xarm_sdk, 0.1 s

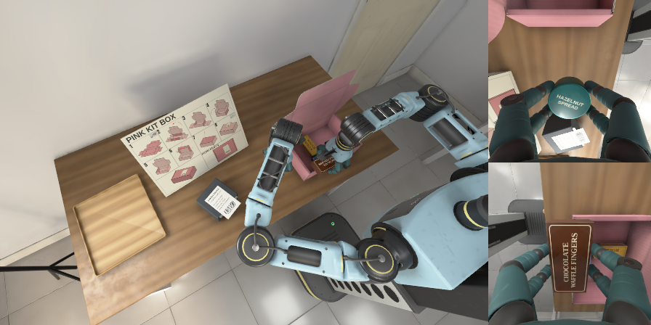R 363 61 162, 0 0 -100, 100 2 0, 50, tips 19 -33 131, 19 34 131, -19 33 131, -19 -33 131. L 443 241 161, 0 0 -100, -100 -1 0, 41, tips 19 28 131, 19 -29 131, -19 -28 131, -19 27 131. Base. Camera 216 508 898, 36 -21 -91, -48 -88 1
right.set_servo_cartesian([362.5, 61.0, 162.0, -180.0, 0.1, 91.2])
right.set_gripper_position(382)
right.move_thumb(18.6, -32.6, 130.7)
right.move_index(18.6, 33.8, 131.0)
right.move_middle(-18.6, 33.5, 131.3)
right.move_ring(-18.6, -33.1, 131.0)
left.set_servo_cartesian([443.1, 240.9, 160.8, -179.9, 0.1, -89.7])
left.set_gripper_position(309)
left.move_thumb(19.0, 28.1, 130.8)
left.move_index(18.6, -28.7, 130.7)
left.move_middle(-18.6, -28.1, 130.7)
left.move_ring(-18.6, 27.3, 130.7)
base.move(0.0, 0.0, 0.0)

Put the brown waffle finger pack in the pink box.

right.set_servo_cartesian([362.7, 62.2, 162.0, -180.0, 0.3, 91.2])
right.set_gripper_position(270)
right.move_thumb(18.5, -24.1, 129.3)
right.move_index(18.6, 20.7, 128.4)
right.move_middle(-18.6, 20.2, 129.2)
right.move_ring(-18.6, -20.5, 129.0)
left.set_servo_cartesian([443.3, 242.1, 160.6, -180.0, -0.1, -89.7])
left.set_gripper_position(196)
left.move_thumb(18.5, 19.8, 128.8)
left.move_index(20.6, -15.7, 127.7)
left.move_middle(-16.6, -15.1, 127.7)
left.move_ring(-16.6, 14.3, 127.7)
base.move(-8.2, -18.9, -0.6)
